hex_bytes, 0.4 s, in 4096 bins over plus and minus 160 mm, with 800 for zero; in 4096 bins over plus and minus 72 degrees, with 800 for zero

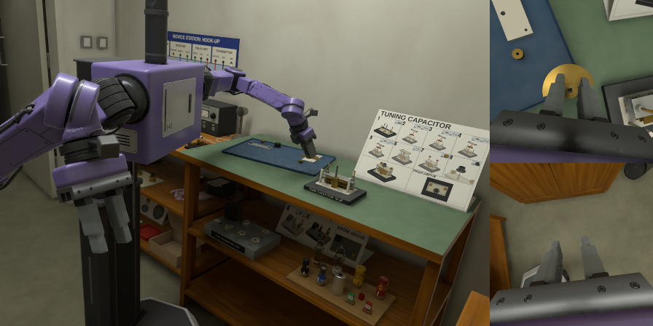R -174 310 498, 33 91 -26, -60 -1 -80, 31. L 296 419 1412, 47 84 27, 48 1 -87, 23. Base. Camera 511, 3 32 95, 100 -9 0

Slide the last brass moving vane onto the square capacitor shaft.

800800800800800800ACA8A6BDC6107F4800812FFF800800800
